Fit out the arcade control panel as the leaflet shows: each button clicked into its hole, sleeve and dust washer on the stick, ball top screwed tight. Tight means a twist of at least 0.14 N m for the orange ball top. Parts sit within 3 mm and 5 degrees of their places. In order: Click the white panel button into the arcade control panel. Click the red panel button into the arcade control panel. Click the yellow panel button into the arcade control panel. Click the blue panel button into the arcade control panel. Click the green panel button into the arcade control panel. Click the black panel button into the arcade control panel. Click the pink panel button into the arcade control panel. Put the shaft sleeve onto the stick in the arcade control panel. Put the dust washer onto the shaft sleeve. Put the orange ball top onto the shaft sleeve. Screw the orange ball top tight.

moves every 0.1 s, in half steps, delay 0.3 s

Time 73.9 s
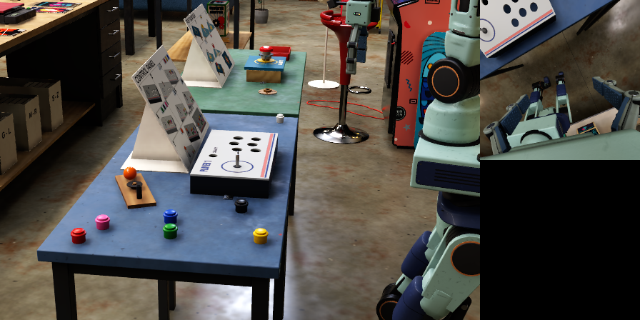C521 R580610711500600500531500595138e631509647

hold
B504497500
B515490500
B528482500
B536477500
B536478500
B528483500
B514491500
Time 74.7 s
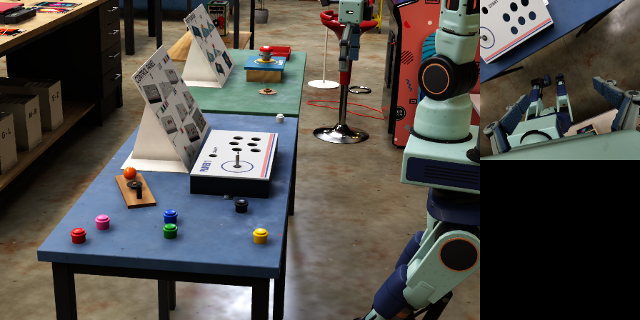C521 R574610719500600500531500595138e626509652

hold
hold
hold
hold
hold
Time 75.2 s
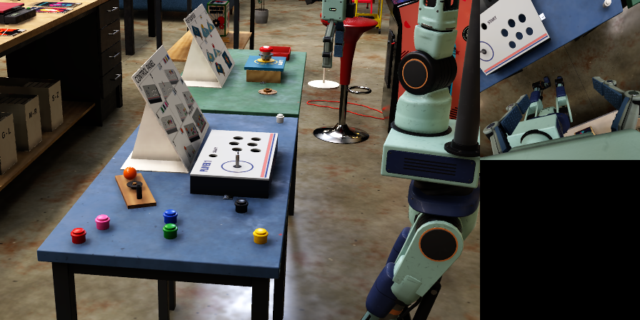C521 R566610728500600500531500595138e617509664

hold
R495510516500498500489
R486520536500496500477
R475534559500494500500
R469544573500494500474
R466550584501494502500
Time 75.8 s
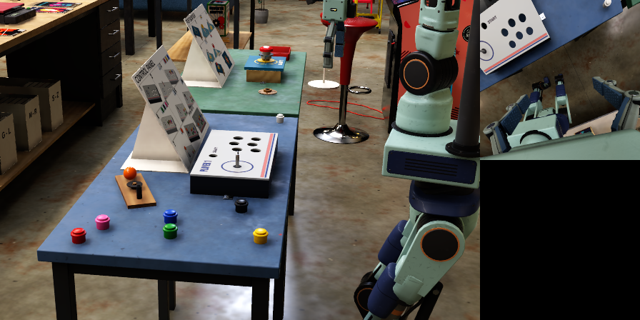C521 R566611728500600500530500595137e616509664

R467552586501494502484
R467552586
R465552587503496501481
R465552587503494501500
R465552587503494501482
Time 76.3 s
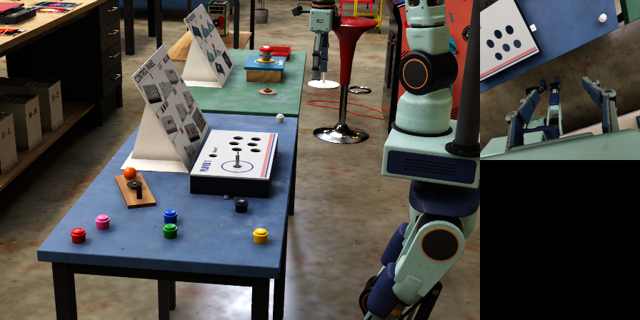C521 R558622748501600499525501597098e600513683

R463552588503494501500
R465552587503494501482
R465552587503494501500
R467552586503494503483
R466552584503494503500
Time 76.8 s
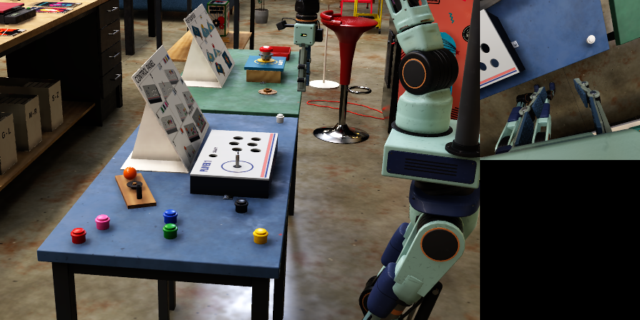C521 R549637772501600499520501598067e585525705

R466554583503494501500
R467558580501494502500
R471558573501496502500
R480548555503496503500
R485536532503494503500
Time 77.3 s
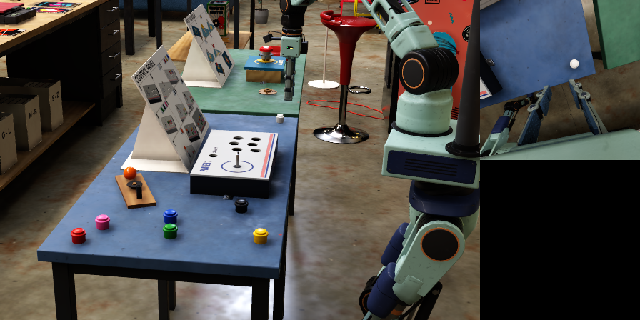C521 R540651796501600499514501599044e576546725

R492520515
hold
hold
hold
R498508501502500499480
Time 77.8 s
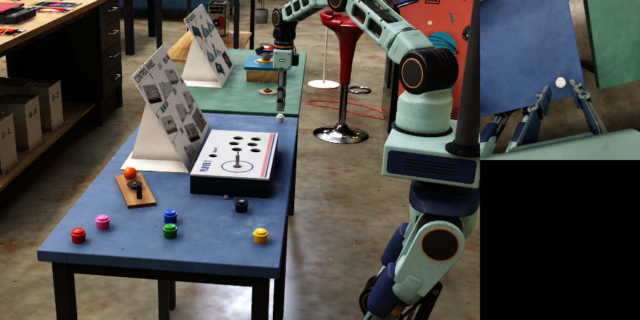C521 R535663808500600499510501600044e573564735

R498516501
R500524500
R500528500
R500524500
R500516500
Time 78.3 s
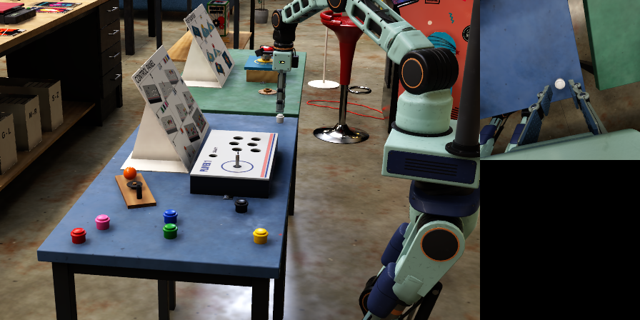C521 R534664808500600500510500600037e573564735

R500508500
R500504500
R500504500500500500476
hold
hold
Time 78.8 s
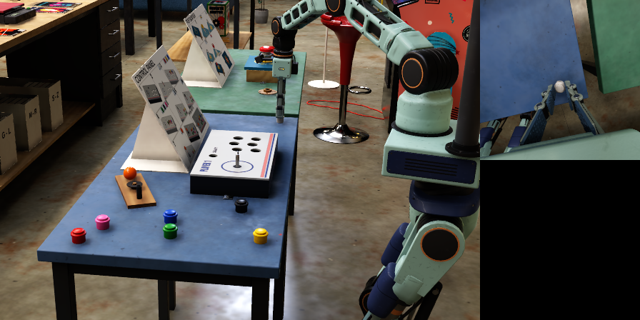C521 R535669808500600500510500600024e572567736

hold
hold
hold
R498490492
R495476478
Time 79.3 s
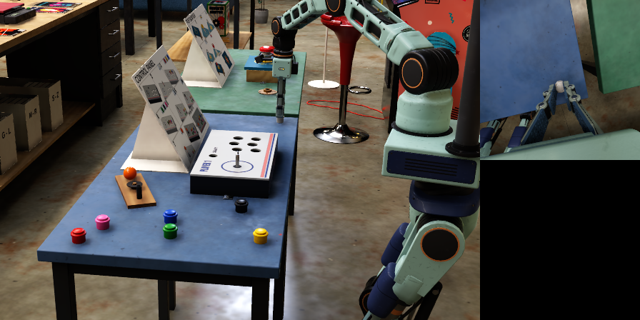C521 R534669808500600501510499600018e572567736

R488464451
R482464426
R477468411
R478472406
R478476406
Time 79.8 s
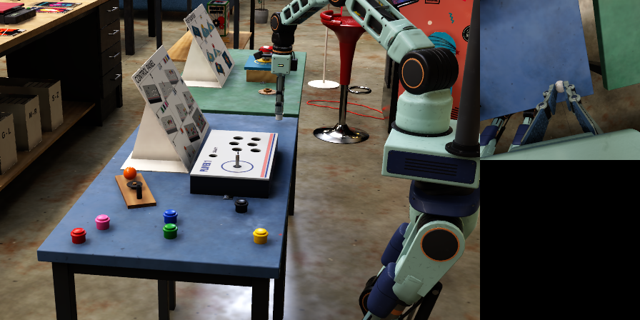C521 R533664801500600501510499600018e572560732

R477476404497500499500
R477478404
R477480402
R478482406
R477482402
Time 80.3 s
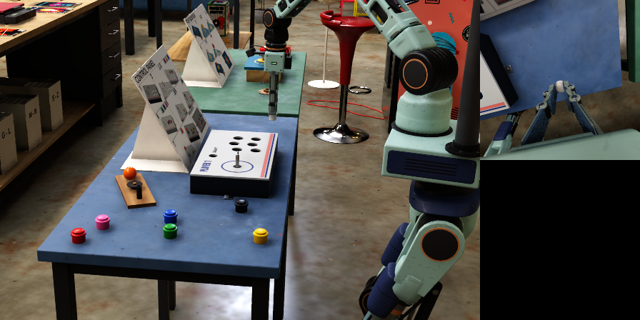C521 R527657775500600501510499600018e571541716

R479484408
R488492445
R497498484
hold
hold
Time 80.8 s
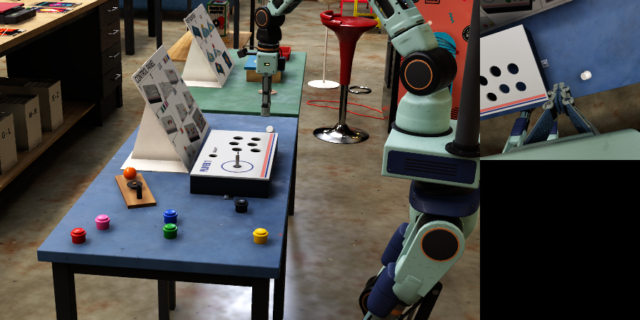C521 R521652749500600501510499600000e571530701

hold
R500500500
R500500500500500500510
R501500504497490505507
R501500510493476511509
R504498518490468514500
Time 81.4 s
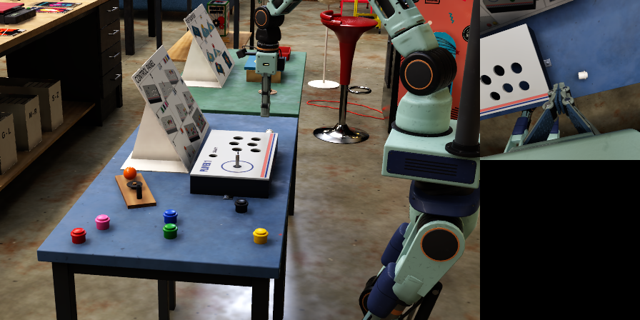C521 R521652749500600500510500600000e571530700

R504498524488466516511
R505500530488466516500
R507500535488468514505
R509500541488466514500
R509500541488466516504
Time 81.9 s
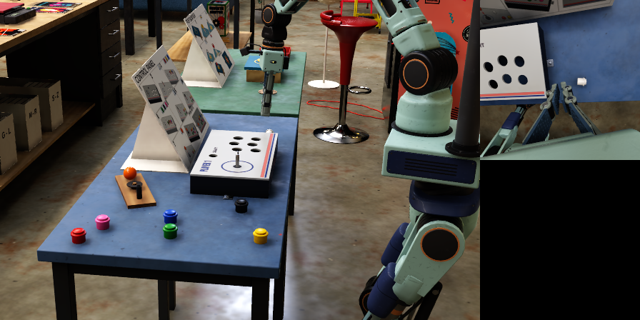C521 R521652752491599493488506599011e577531708

R509500541490468516500
R507500542490468516504
R507500540490466516500
R509500541488466516504
R509504541488468516500
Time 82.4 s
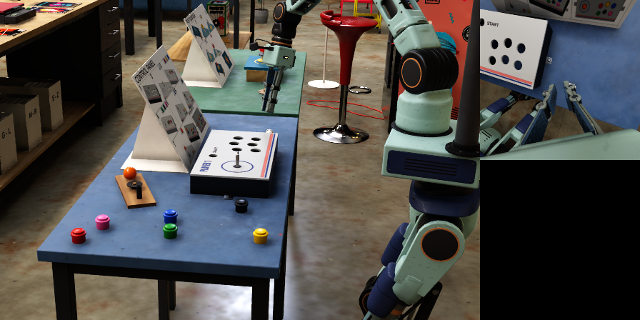C521 R524652763483596478456513589019e584538722

R509510539490468514504
R509520533490468514500
R507528527490468516504
R506536519490466516500
R503540510490468516504
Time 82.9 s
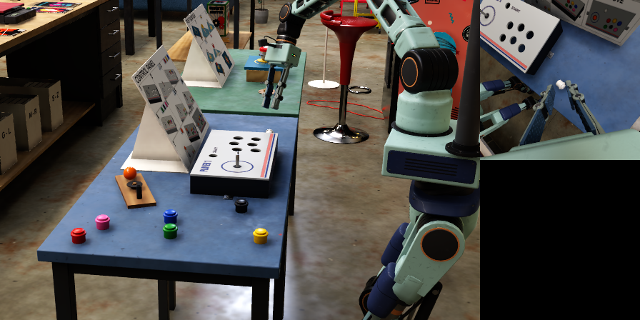C521 R526653774479590461428513569030e587554737

R501540504488468514500
R501532502490468514504
R500524500492472513500
R499512498494480508500
R501506497496484506500
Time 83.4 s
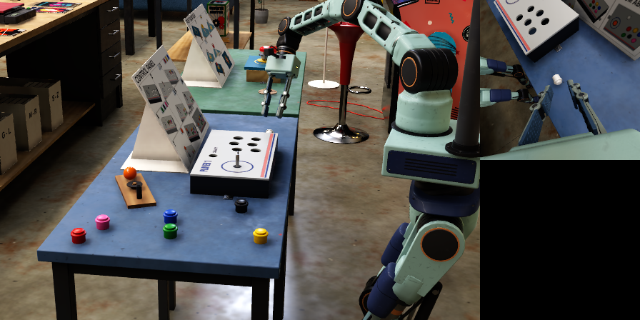C521 R527662779482582446409507541038e584579746

R506508498496486506500
R503506495496488506500
R500502494
hold
R502500499500498500500
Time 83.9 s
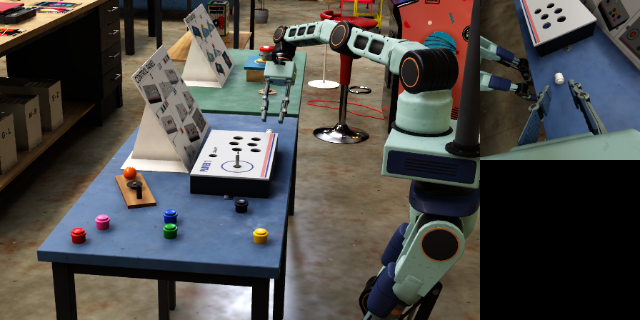C521 R527666779487577438402501522042e578600746

hold
R500500500500500500500
R500498500
R500500500
hold
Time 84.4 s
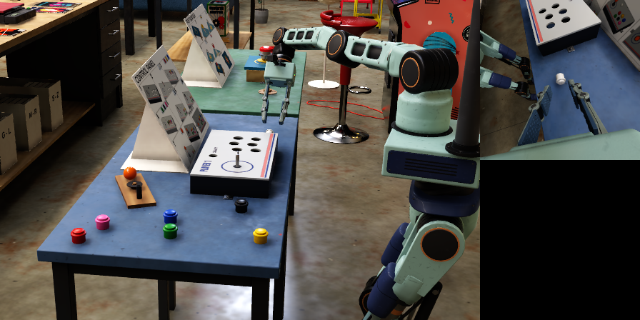C521 R527666778488576436402500518042e576604745

hold
R496508495
R491516486500498500500
R489522480
R491524478500498500500
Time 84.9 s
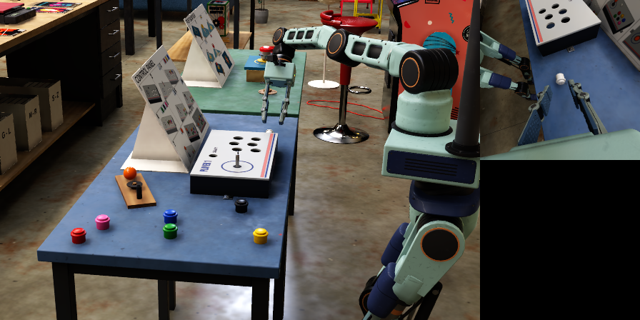C521 R527666778488576436402500519042e576603745

R493522479
R494518483500500500500
R498514486
R498512488
R498508492
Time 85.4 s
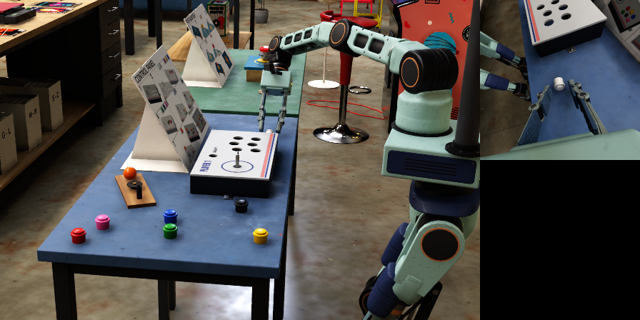C521 R525673772489576436401500517042e578596746

hold
R500502500
R500502500500500500460
R500502500500500500460
R498502501500500500460
R498502501
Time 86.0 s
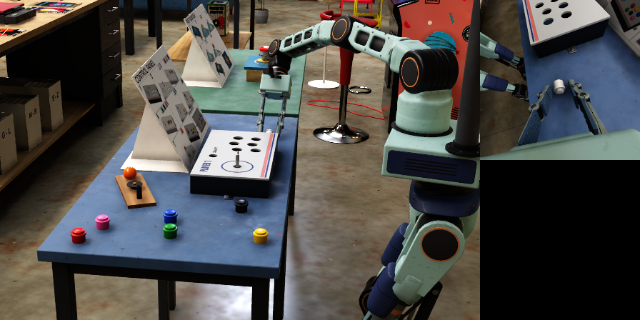C521 R525675770489576436401500517042e579593746

hold
hold
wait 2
R500494500
R498488501502502499500
R497486499513506494500
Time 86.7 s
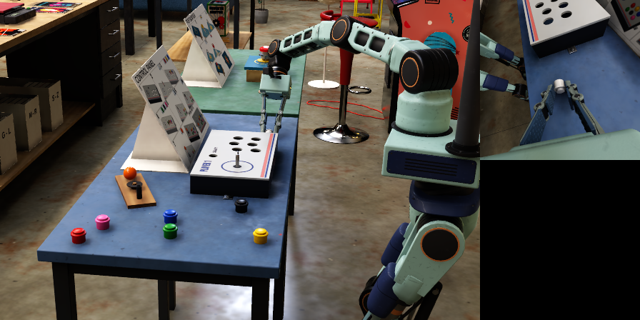C521 R524675770489576436401500517026e579594746

R499490496525510486500
R499492496530514482500
R497492497532514481500
R499492496532514481500
R499492496530512482500
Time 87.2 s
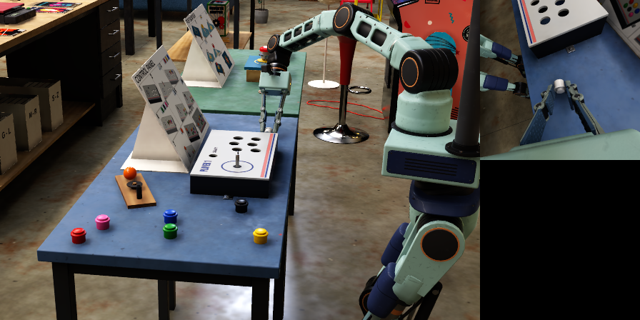C521 R524673770491582443402504521026e580582745

R497492497530512482500
R496494495530514482500
R496494495530514482500
R499494496532512481500
R499496496532512481500
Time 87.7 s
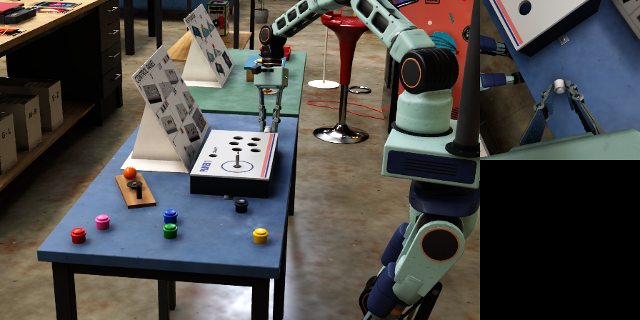C521 R524671769500596470407511536026e576560735

R496500495530514482500
R496502495530514482500
R498506494530514482500
R499506496530512482500
R499506496531512479500
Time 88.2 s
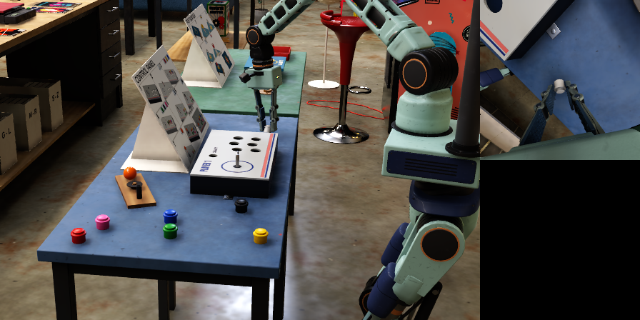C521 R524669768514599498415513552026e566550720

R497506497532514481500
R496508495532514481500
R499506496530514482500
R497506497530512482500
R499508496530512482500
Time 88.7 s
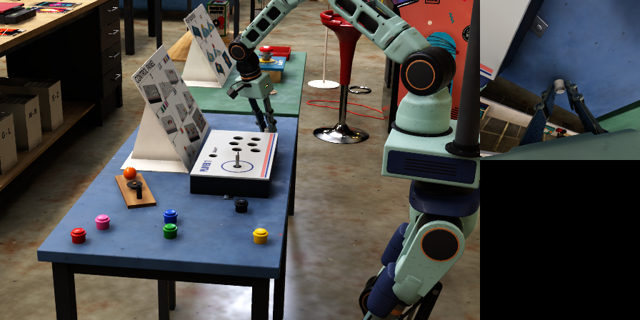C521 R523671767532592523425509565026e551551705

R499508496528512483500
R499508498517508488500
R500508500507504496500
R503510501
R503512501498500501515
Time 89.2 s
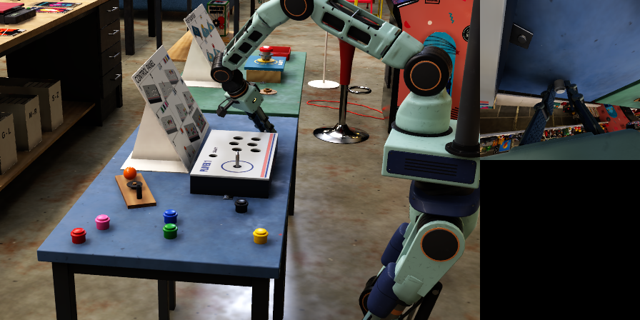C521 R522672766550576542435501576026e538563693

hold
hold
hold
R499502498
R494496494
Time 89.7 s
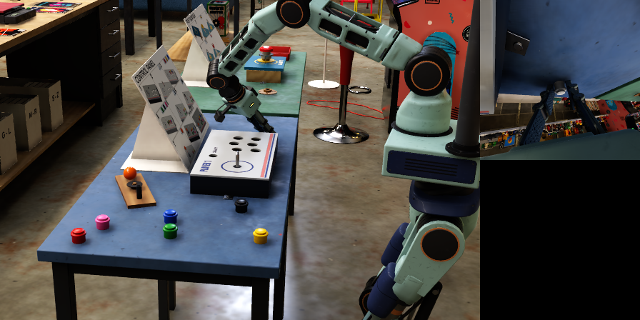C521 R522673766552573543436500577034e537566692

R488486489
R481472485
R477466480
R479472481
R486480488
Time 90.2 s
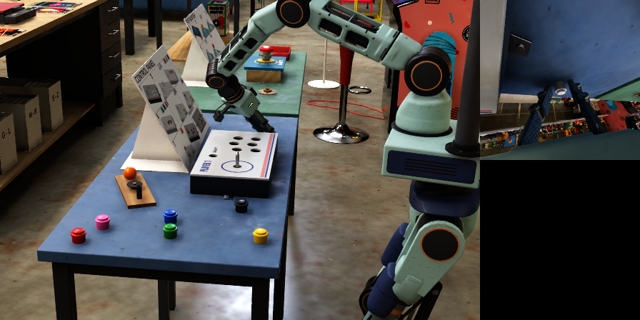C521 R521672765552574543436500577041e537565692

R492488494
hold
hold
hold
R503498501499508509500
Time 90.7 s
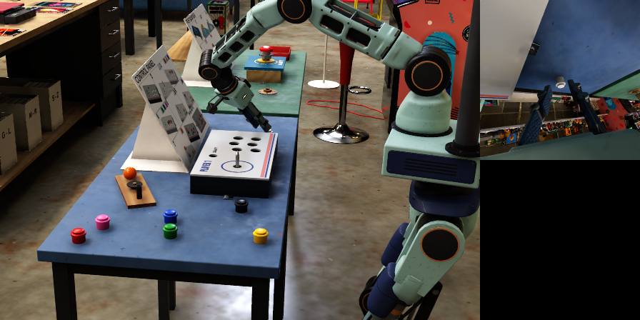C521 R516665761552574543436500577041e537563689

R503498503495518518500
R506496506493524523500
R508494506491526524500
R509492508492526526500
R509490510493524525503
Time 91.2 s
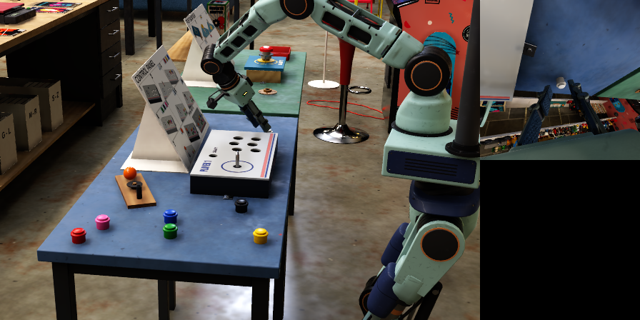C521 R517665762549579537443497582041e539561691

R512490511493524523500
R514488512491526524500
R515488514491524524500
R515490514493524523500
R514492512493524523500
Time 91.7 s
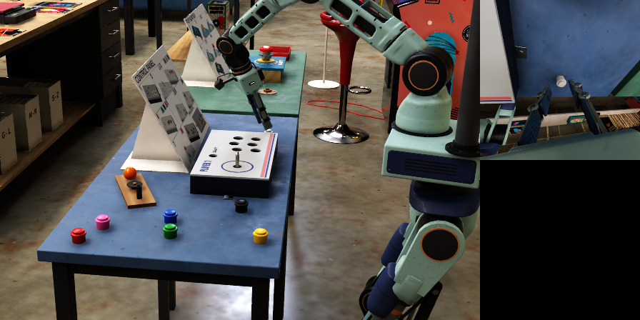C521 R520663764535591521466492594044e547552699

R512496511491524524500
R509500510491526524500
R506506506493526523500
R501506504493524523500
R500506500492522521500
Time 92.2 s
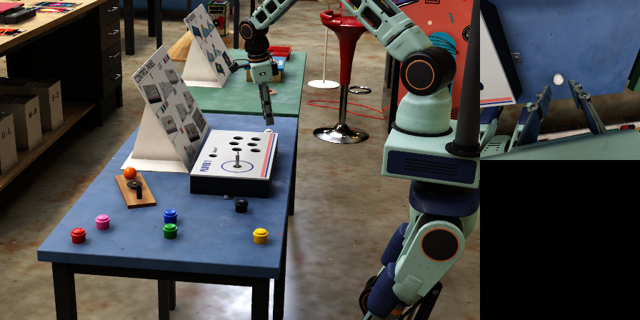C521 R524661767517598507490494599044e558544706

R501502502494514515500
hold
hold
hold
R499502496
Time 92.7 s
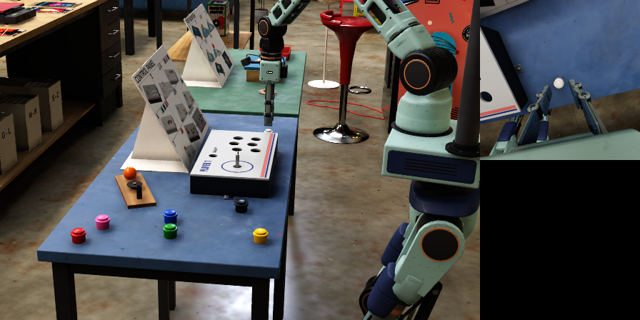C521 R524663768500600500509500600044e566541712

R498502494
hold
hold
hold
R502508499500500500481
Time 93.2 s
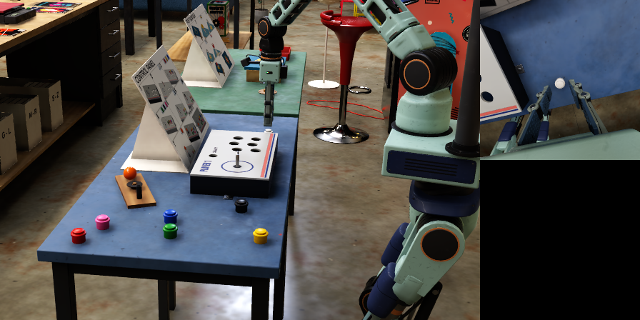C521 R524663767500600500509500600044e566541712

R502518499
R501526502
R499526503
R500522500
R500518500
R500510500
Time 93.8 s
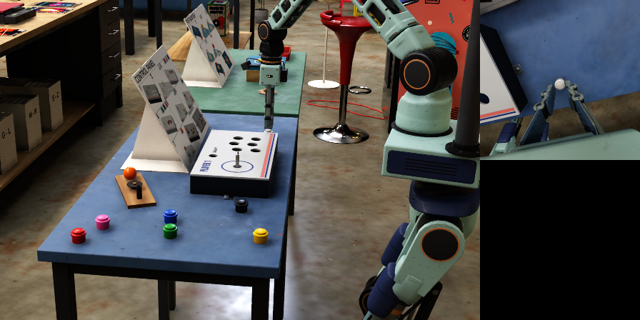C521 R524666767500600500509500600026e566542713

hold
hold
R500504500500500500475
hold
hold
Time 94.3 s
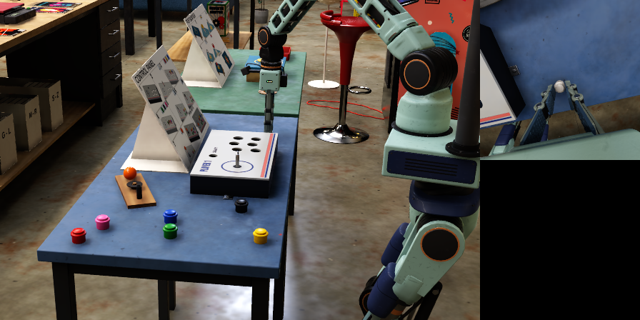C521 R524670767500600500509500600025e565544714

hold
hold
hold
R499490498
R498472492
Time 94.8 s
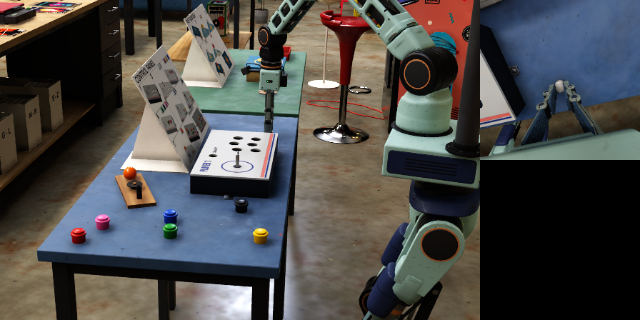C521 R524669767500600500509500600018e565544714

R494450475
R492440454
R487446435
R485456421
R482466413
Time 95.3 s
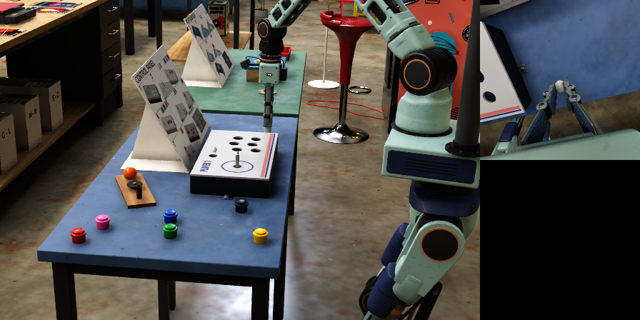C521 R523662763500600500509500600018e566540711

R482472411499500498500
R483482415
R483490421e500482454
R487504441
R493516466
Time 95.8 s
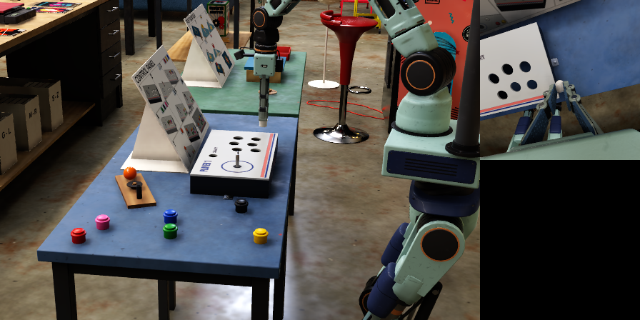C521 R519652741500600501509499600018e569529696

R498514486
R499504496
hold
hold
hold
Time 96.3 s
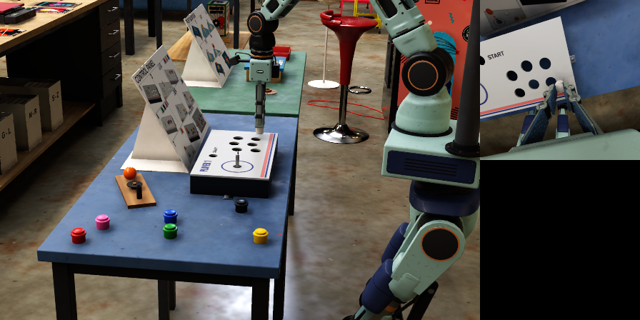C521 R516653730500600500509500600018e568527689

B501503500
B503508500
B505513500
B506519500
B508524500
B509527500
B511530500
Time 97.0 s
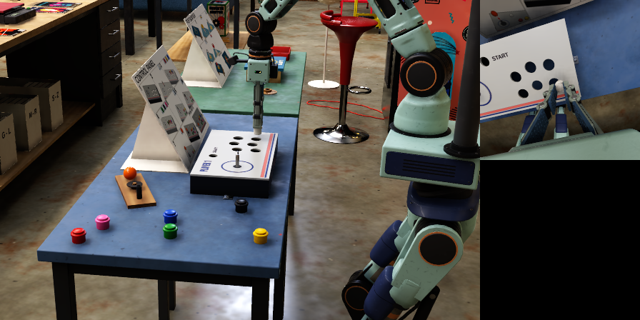C521 R514653727500600500509500600018e567527686

B512533499
B512535499
B512536500
B512535500
B512534500
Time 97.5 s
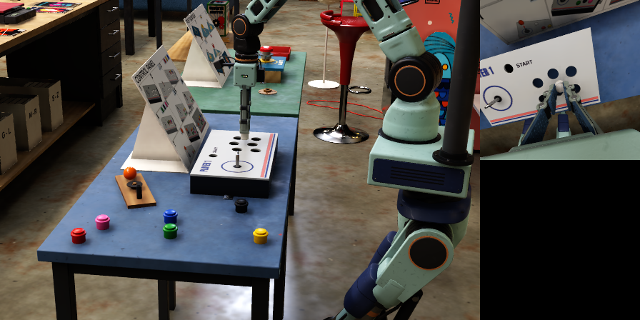C521 R505653715500600500509500600018e557527674

B511533500
B510529500
B509526500
B507521500
B506517500
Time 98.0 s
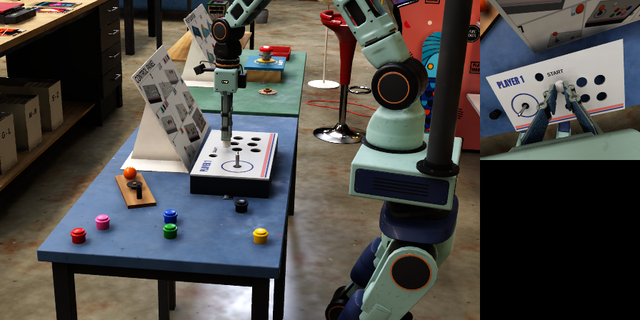C521 R492653698500600500509500600018e544527657

B504512500
B502507500
hold
hold
hold
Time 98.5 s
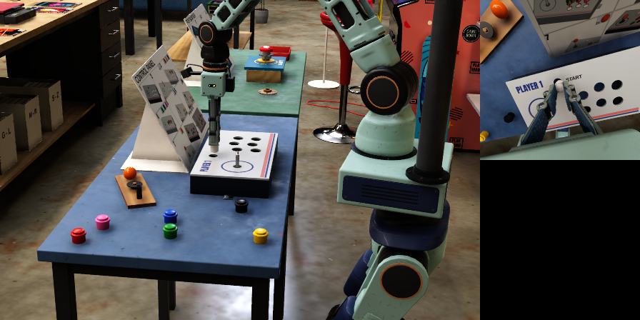C521 R486653689500600500509500600018e537527648

hold
hold
R499508498
R499516496
R497520497
R500518500
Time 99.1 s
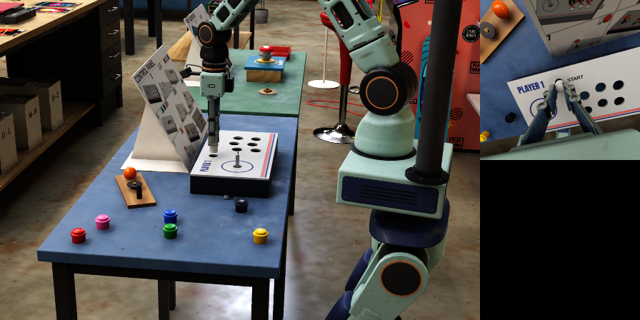C521 R485653688500600500509500600018e537527647

R500520500
R500528500
R500528500
R500522500
R498508501
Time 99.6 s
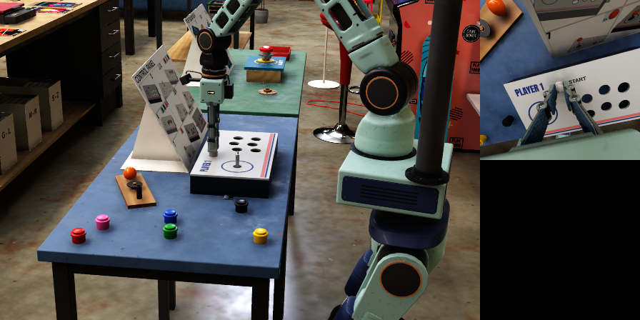C521 R485658688500600500509500600018e535528649

R498496501
R500494500
hold
hold
R498494501500500500511
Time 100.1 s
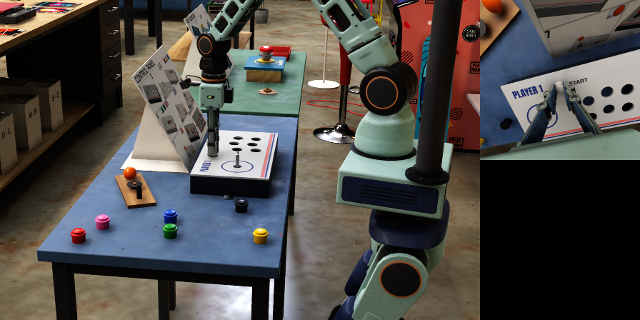C521 R485660688501600500509500600018e534529649

hold
hold
hold
hold
hold
